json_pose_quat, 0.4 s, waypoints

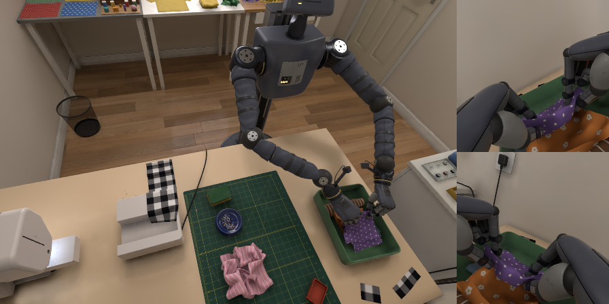R 740 58 828, 32 44 -84, 91 11 41, 0, tips 13 36 125, 17 49 125, 6 45 63, -10 43 56, -22 42 51. L 741 132 826, 32 -41 -86, -89 18 -42, 0, tips 14 -37 125, 17 -52 126, 7 -45 63, -11 -43 56, -22 -42 51. Base. Camera 874 -573 1677, -54 23 -81, 28 96 8
{"right": {"position": [0.740, 0.058, 0.828], "rotation": [0.011, -0.603, -0.746, -0.283], "gripper": 0.000, "thumb": [0.013, 0.036, 0.125], "index": [0.017, 0.049, 0.125], "middle": [0.006, 0.045, 0.063], "ring": [-0.010, 0.043, 0.056], "little": [-0.022, 0.042, 0.051]}, "left": {"position": [0.741, 0.132, 0.826], "rotation": [0.006, -0.579, 0.770, -0.268], "gripper": 0.000, "thumb": [0.014, -0.037, 0.125], "index": [0.017, -0.052, 0.126], "middle": [0.007, -0.045, 0.063], "ring": [-0.011, -0.043, 0.056], "little": [-0.022, -0.042, 0.051]}, "base": [0.000, 0.000, 0.000]}

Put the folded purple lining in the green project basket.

{"right": {"position": [0.731, 0.059, 0.819], "rotation": [0.032, -0.610, -0.745, -0.269], "thumb": [0.017, 0.061, 0.116], "index": [0.021, 0.026, 0.113], "ring": [-0.010, 0.043, 0.055]}, "left": {"position": [0.732, 0.133, 0.816], "rotation": [-0.015, -0.587, 0.769, -0.252], "thumb": [0.017, -0.063, 0.115], "index": [0.022, -0.026, 0.114], "ring": [-0.011, -0.042, 0.056]}}
